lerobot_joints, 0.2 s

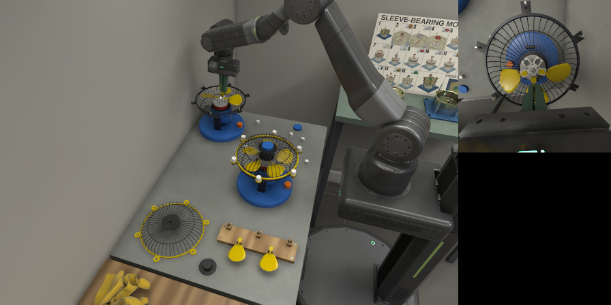R joints 16 54 59 0 66 75, 658 -239 168, 3 -1 -100, 100 -1 3, 2. Torso joints 482. Base. Camera 287 779 862, 24 -68 -69, -95 -31 -2
{"j1.pos": 15.9, "j2.pos": 53.8, "j3.pos": 58.6, "j4.pos": -0.2, "j5.pos": 65.6, "j6.pos": 74.7, "grip.pos": 2, "t1.pos": 481.8, "forward.pos": 0.0, "left.pos": 0.0, "turn_left.pos": 0.0}

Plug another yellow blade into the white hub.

{"j1.pos": 15.9, "j2.pos": 53.8, "j3.pos": 58.6, "j4.pos": -0.2, "j5.pos": 65.6, "j6.pos": 74.7, "grip.pos": 0, "t1.pos": 481.8, "forward.pos": -0.1, "left.pos": 0.0, "turn_left.pos": 0.0}
